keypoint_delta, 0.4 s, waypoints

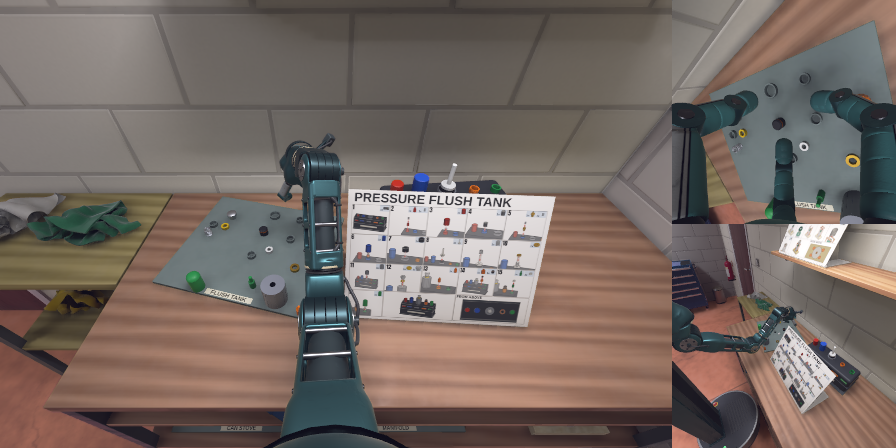R -96 470 617, -19 86 48, 33 52 -79, 55, tips 0 -36 153, 31 18 152, -31 18 152. Base. Camera 651, 0 70 71, 100 0 0

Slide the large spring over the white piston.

R366553490472497492491503494t500500500i500500500m500500500 B500500500
